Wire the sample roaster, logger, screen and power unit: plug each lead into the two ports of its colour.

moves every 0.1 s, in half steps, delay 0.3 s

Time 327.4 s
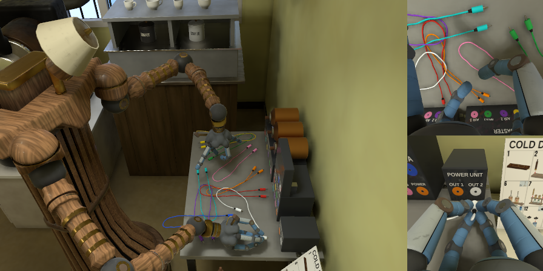C539 R549814456595531497476568430008t500482680i515500679m501510678r489503679e422749384 L509796566500600500436500577024t500521663i644500660m500478663r354500657e463707658

R497500501 L498498499
hold
hold
hold
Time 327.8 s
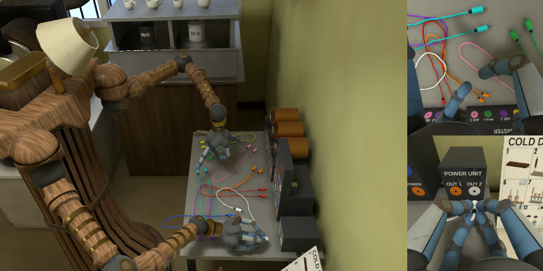C539 R549815456595532496474567431008t500482680i515500679m501510678r489503679e423750385 L508796566500600500436500577024t500521663i644500660m500478663r354500657e463707658

R505496498t500516491i480500488m499481488r520497487
R516496498500498500500t500515492i482500489m499483489r518497489
R529498497t500514493i483500491m499484491r517497490
R537500496500498500500t500513493i484500491m499485491r516497491
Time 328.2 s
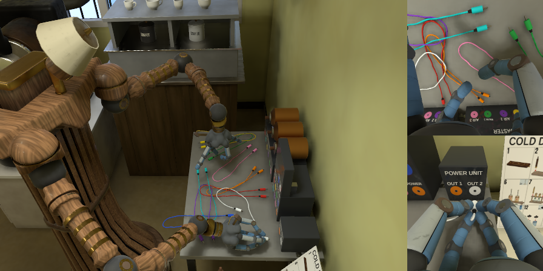C539 R549816456595532496474567431008t500482680i515500679m501510678r489503679e423750385 L509796566500600500436500577024t500521663i644500660m500478663r354500657e463707658

R535502495500498500500i485500492m499486492r515497492
R526504496t500512494m499487492
R517506496i486500493r514497492
R512508498m498487493
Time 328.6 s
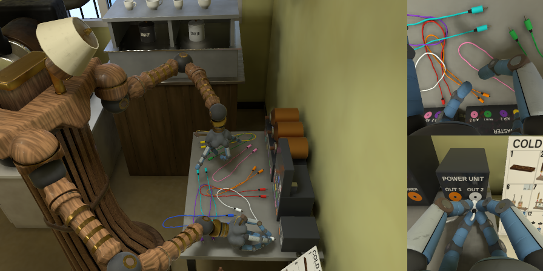C539 R557816456595532497475567430008t500482680i516500679m501510678r489503679e426749387 L509796566500600500436500577024t500521663i644500660m500478663r354500657e463707658

R509508500
R507506499
R505504498
R503504497m499488493
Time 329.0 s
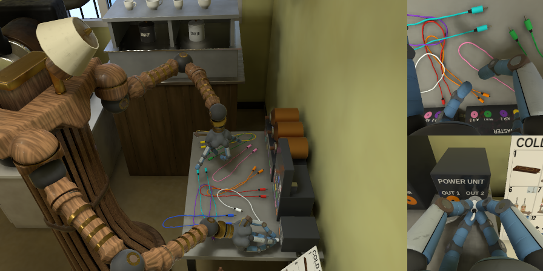C539 R561818456595532497475567430008t500482680i516500679m502510679r489503679e428749390 L508796566500600500436500577024t500521663i644500660m500478663r354500657e463707658

R503508497i487500492
R505512498
R505514498
R506516496
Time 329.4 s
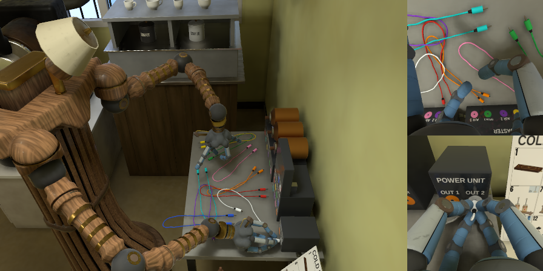C539 R562819456595532497475567430008t500482680i516500679m501510679r489503679e429750391 L508796566500600500436500577024t500521663i644500660m500478663r354500657e463707658

R506510496
hold
R503502497499500502500
hold
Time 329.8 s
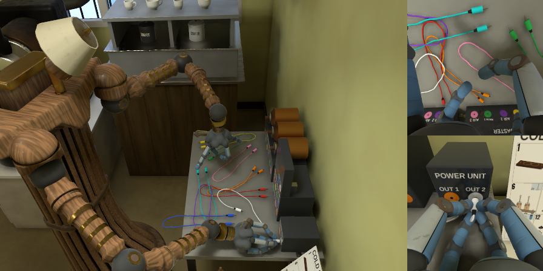C539 R562821456595532497476567430009t500482680i516500679m502510679r489503679e429752392 L508796566500600500436500577024t500521663i644500660m500478663r354500657e463707658

Rt500515492i482500490m498482489r519496489
R506500496t500527482i465500475m498466474r535496473
R509498495t500539470i451499456m498452454r550496453
R511498494t500542467i448499451m498449448r552497448
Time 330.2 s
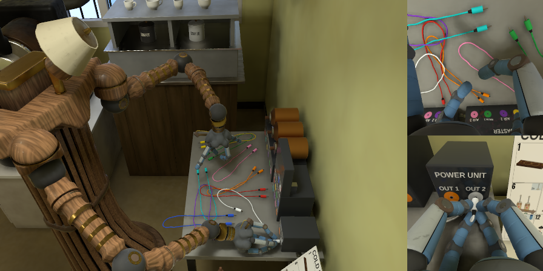C539 R562822456595532497476567430009t500482680i516500679m502510679r489504679e429752392 L508796566500600500436500577024t500521663i644500660m500478663r354500657e463707658

R516500494t500541467
R522502494
R524504495
R522504494
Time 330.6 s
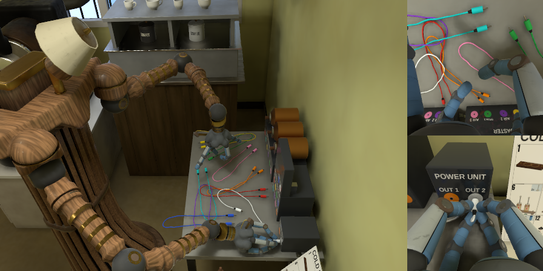C539 R563821456595532498476567430006t500483679i515501678m504509678r492504677e429752392 L508796566500600500436500577024t500521663i644500660m500478663r354500657e463707658

R525504493
R525504493
hold
R514504493
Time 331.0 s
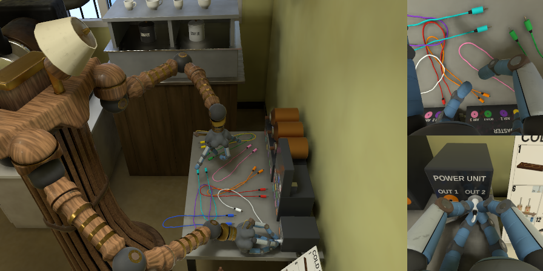C539 R564821456595532498476567430006t500484679i515502678m504510678r493505677e430752393 L508796566500600500436500577024t500521663i644500660m500478663r354500657e463707658

R504502495
R502502496
R499502497
hold
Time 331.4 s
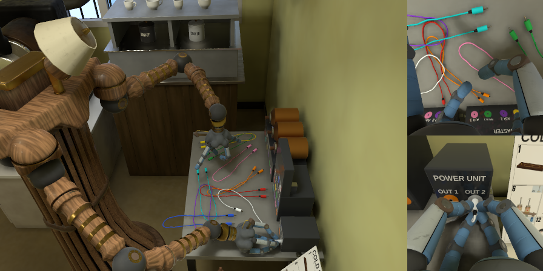C539 R564821456595532498476567430006t500483679i515502678m505509678r493505677e430752393 L508796566500600500436500577024t500521663i644500660m500478663r354500657e463708658

hold
Rt500535473i453499458m496455457r542496458 L504506495497504503500
Rt500511489i480499483m496484483r514496484 L517518490495510507500
Rt500480499i518499498m496523499r475496500 L535534480493518512500
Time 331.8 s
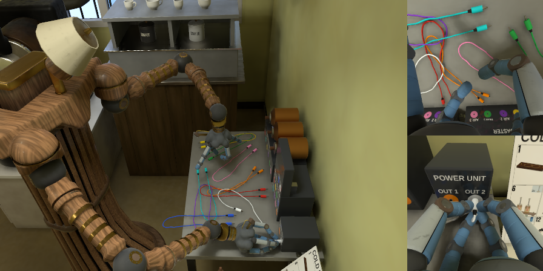C539 R564821456595532498476567430006t500483679i515501678m505509678r493505677e429752393 L509796566500600500436500577024t500521663i644500660m500478663r354500657e463707658

Rt500472500i532499501m496538502r461496503 L547546472488524517500
Rt500468502i537499503m496543504r456497504 L552552470487528520500
Rt500483501i523500503m497535503r459500503 L549552471489528519500e546546444
R489512504t500494501i508500501m496526501r467503501 L538540477492520514500
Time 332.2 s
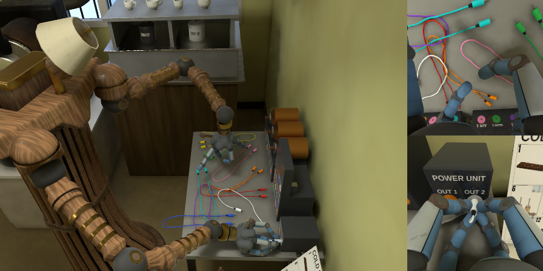C539 R564821455595532497475567430022t500474677i520500674m502516674r486501673e430752393 L514801563493600496445500583024t500521663i644500660m500478663r354500657e465712656

R486516503i500500501m494523502r472504501 L524524484495512507500
R474516504m493522503r475505502 L510508491499506502500
R463514506m492521503r476506503 L501500498
R450510505t500501500i499500500
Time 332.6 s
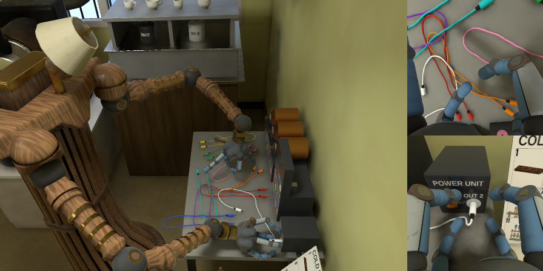C539 R564819455594533497475567430072t500452679i549500679m505543676r456494676e430749392 L523811558478597490460500592024t500521663i644500660m500478663r354500657e474722645

R439502504m491516502r482509503
R427482508501494498500m490508502r485511503
R419462511502490496500m489502502r489512503
R414454524503482493500m492497501r497512502
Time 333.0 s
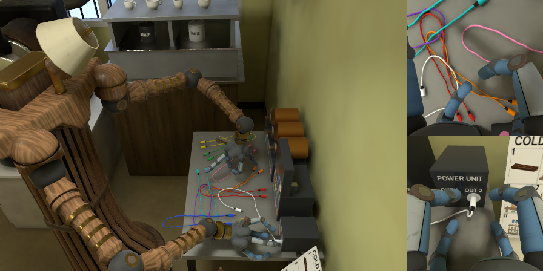C539 R557818455594533497475567430087t500451679i548500679m505558679r445491677e427749389 L524812557477597491462500592024t500521663i644500660m500478663r354500657e475723643

R414460543502474490500m501488500r513502500
R414476557503468488500m505486499r517497499e445512465
R419490567505464489500m506489499r515494499e444528474
R420496570506460487500m504493499r509497499e442534477
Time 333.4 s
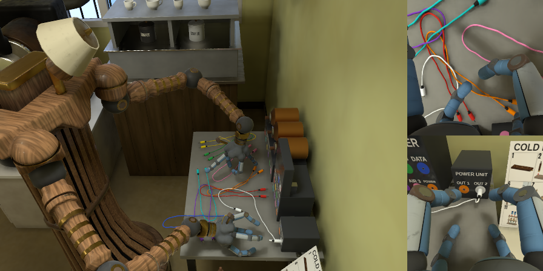C539 R540810459595530507484569429090t500452679i548500679m493561680r434505681e418747379 L524812557478597491462500592024t500521663i644500660m500478663r354500657e475723644

R419496572506458485500e441538481
R417496571507458488500e436546486
R419496572507458488500e433556493
R419496572506460487500e431564503
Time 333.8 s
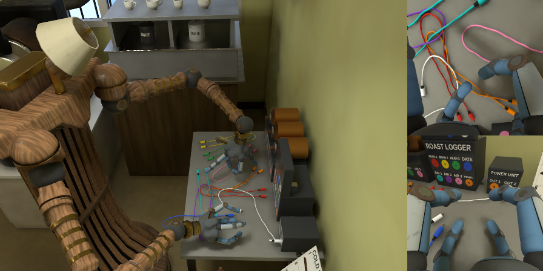C539 R523808475592521533509571430077t500452679i548500679m500549679r451500679e407750372 L524812557478597491462500592024t500521663i644500660m500478663r354500657e475723644

R420496570505464489500e427574512
R422496569505468489500e431576518
R428494565504472491500e440570522
R445494551502480494500e458550521
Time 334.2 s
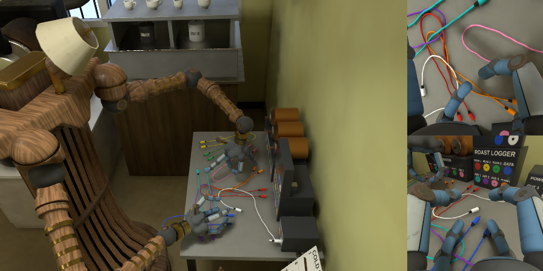C539 R506807491580512559534572439076t500452679i548500679m500548679r452500679e394760370 L524812557478597491462500592024t500521663i644500660m500478663r354500657e475723644

R466494533503490497500
R482496516
hold
R496496500500498500500
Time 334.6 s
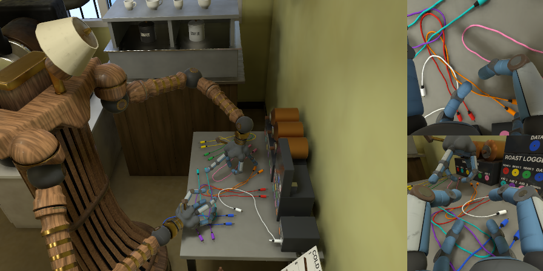C539 R493806503570506571547571447076t500452679i548500679m500548679r452500679e382773373 L524812557478597491462500592024t500521663i644500660m500478663r354500657e475723644

hold
hold
hold
hold
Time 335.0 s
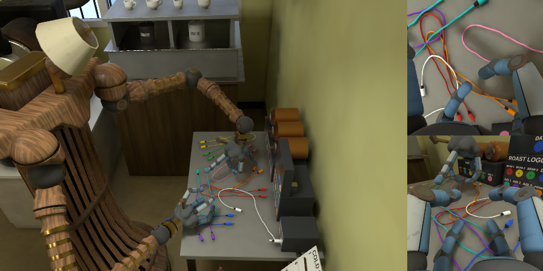C539 R491806504569506572548571449076t500452679i548500679m500548679r452500679e381774374 L524812557478597491462500592024t500521663i644500660m500478663r354500657e475723643

L503502499
L508508497
L515516496
L519524495
L514534497
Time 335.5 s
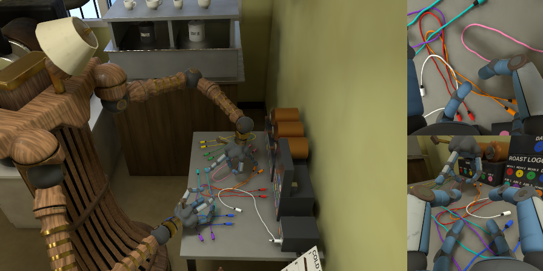C539 R491806504569506572548571449076t500452679i548500679m500548679r452500679e381774374 L525813557478597491462500592024t500521663i644500660m500478663r354500657e475723643

L504536500
L485526504e497512501
L468512508e490502513
L460502511e482504523
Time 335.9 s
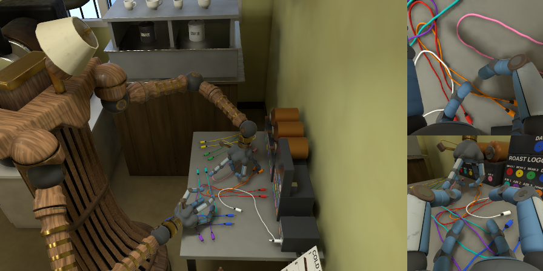C539 R491806504569506572548571449076t500452679i548500679m500548679r452500679e381774374 L529819557477597491462500592024t500521663i644500660m500478663r354500657e477727640

L455500513e482502523
L455500513e481498524
L458496512
L463490510
